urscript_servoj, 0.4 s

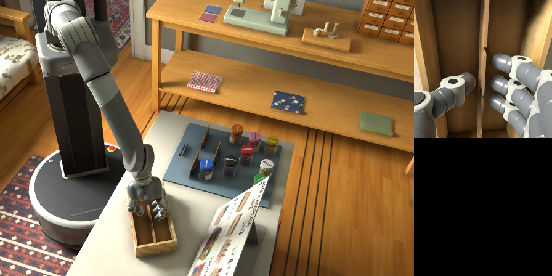R joints 0 65 16 77 -25 45 -77, 701 148 830, 2 11 -99, 12 99 12, 18, tips 0 -22 175, 30 20 178, 0 20 178, -30 20 178. Torso joints 854. Base. Camera 1603 -92 2087, -65 31 -69, 35 93 8
servoj([-0.0045, 1.1314, 0.2790, 1.3362, -0.4298, 0.7769, -1.3482])
rq_move(224)
set_thumb([0.000, -0.022, 0.175])
set_index([0.030, 0.020, 0.178])
set_middle([0.000, 0.020, 0.178])
set_ring([-0.030, 0.020, 0.178])
set_torso([0.854])
set_base([0.000, 0.000, 0.0000])

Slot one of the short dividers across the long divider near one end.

servoj([-0.0046, 1.0462, 0.2864, 1.4139, -0.4225, 0.7639, -1.3257])
rq_move(222)
set_thumb([0.000, -0.022, 0.176])
set_middle([0.000, 0.021, 0.178])
